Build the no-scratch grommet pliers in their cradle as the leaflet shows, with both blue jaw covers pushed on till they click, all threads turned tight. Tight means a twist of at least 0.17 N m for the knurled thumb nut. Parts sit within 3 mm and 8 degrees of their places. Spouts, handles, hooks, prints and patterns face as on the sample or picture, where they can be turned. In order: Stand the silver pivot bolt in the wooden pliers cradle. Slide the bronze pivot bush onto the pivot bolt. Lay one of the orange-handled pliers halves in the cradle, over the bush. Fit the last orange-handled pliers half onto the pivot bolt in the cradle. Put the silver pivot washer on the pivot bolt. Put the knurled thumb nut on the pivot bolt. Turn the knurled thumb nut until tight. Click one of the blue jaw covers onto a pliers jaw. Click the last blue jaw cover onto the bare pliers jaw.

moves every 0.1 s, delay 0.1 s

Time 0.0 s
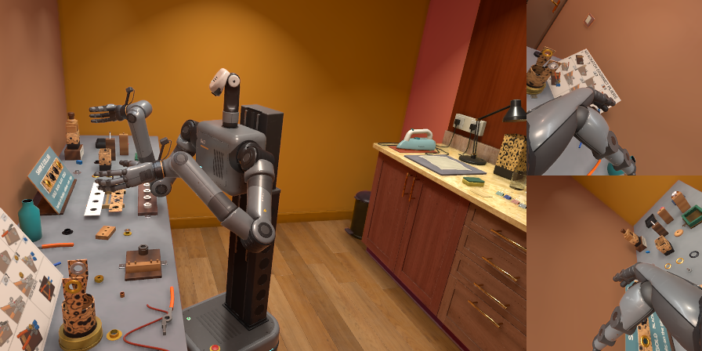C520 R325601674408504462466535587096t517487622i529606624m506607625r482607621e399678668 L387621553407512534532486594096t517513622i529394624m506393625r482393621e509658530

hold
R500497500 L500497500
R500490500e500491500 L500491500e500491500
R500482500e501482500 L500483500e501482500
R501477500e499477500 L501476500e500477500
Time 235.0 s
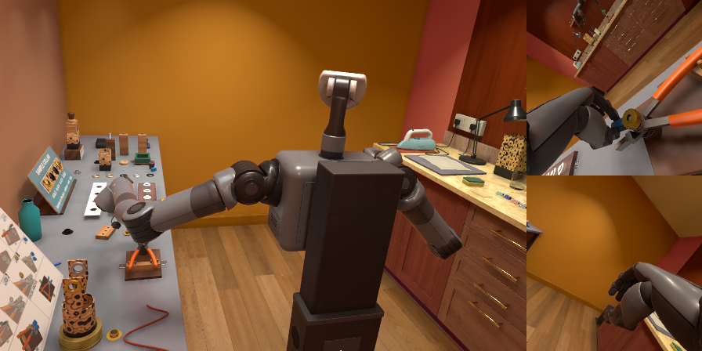C520 R620629644495582557494443582026t516525624i525568624m506568624r487540566e658649526 L409692575502596527411514456000t512461622i525441625m506455564r486457557e432629483

L499499501
L499499503
R501499498 L499499503
hold
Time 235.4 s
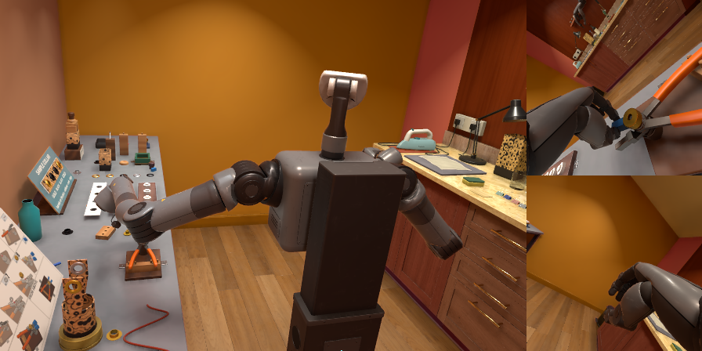C520 R619628643495582557494442582026t516525624i525568624m506568624r487540566e658649526 L408692576502596526411514456000t513461622i525441625m506455564r486457557e432629486

R502500499 L499499502
L500499502
hold
hold
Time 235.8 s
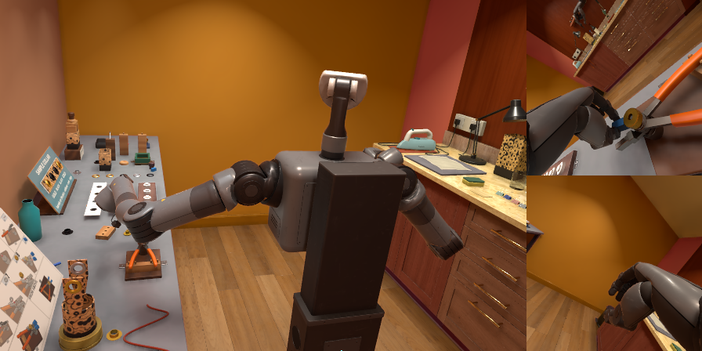C520 R620628643495582557494442582026t516525624i525568624m506568624r487540566e658649526 L409692576502597526411514456000t513461622i525441625m506455564r486457557e432629486

Lt506473487i498528485
Lt502490497i499510497
Lt500501500i500499500
L499499502i500499500
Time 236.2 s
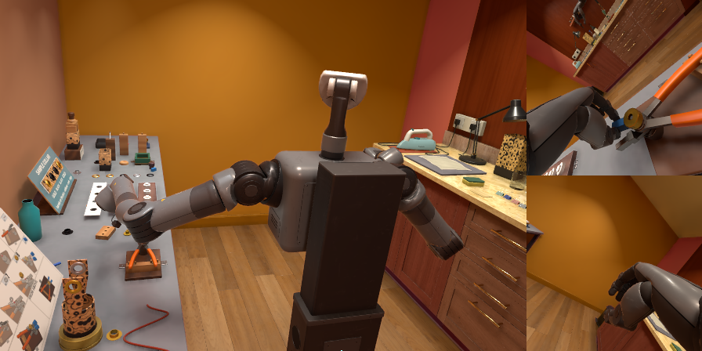C520 R620628643495582557494442582026t516525624i525568624m506568624r487540566e658649526 L409692576502597526411513456000t514463623i525441625m506455564r486457557e432629486

R499500501 Lt499501499i500498499
R499500501 L499499500t499501499i500498499
Lt500506500i500496500m500500502r500501501
Lt502507500i500495500m500501505r500501505
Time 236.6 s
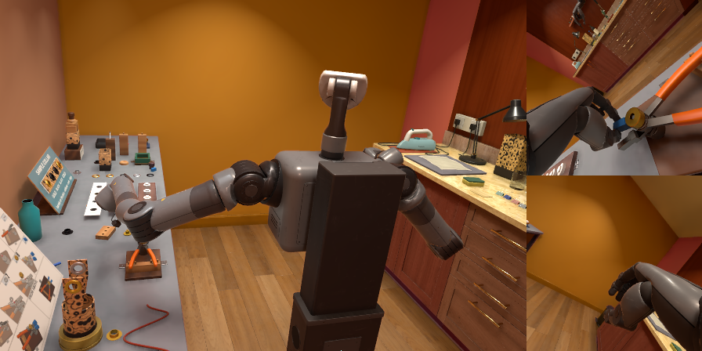C520 R620628643495582557494443582026t516525624i525568624m506568624r487540566e658649526 L408692577502596526411513457002t513465622i525438624m506455564r486457557e432629486

Lt503505501i500497500m500500506r500503506
Li500501500m500500506r500502507
L500499500t503502501m500500506r500501505
R499500500 L499499502
